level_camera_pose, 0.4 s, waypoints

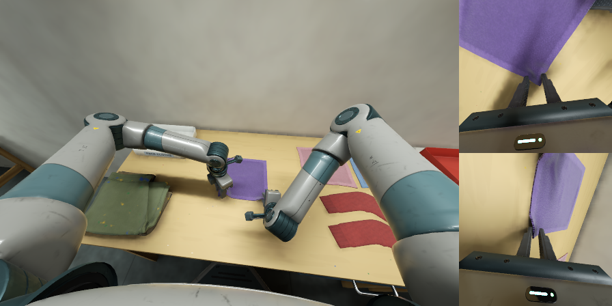R 159 647 309, 6 75 66, 7 -66 74, 18. L -40 647 337, 0 100 -1, 55 -1 -84, 34. Base. Head 5 48. Camera 1472, 0 75 67, 100 0 0
R540662327506575566507434574018 L490662334500600499555499416034 B500500500 E500500

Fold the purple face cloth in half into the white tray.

L490662334500600499555499416051
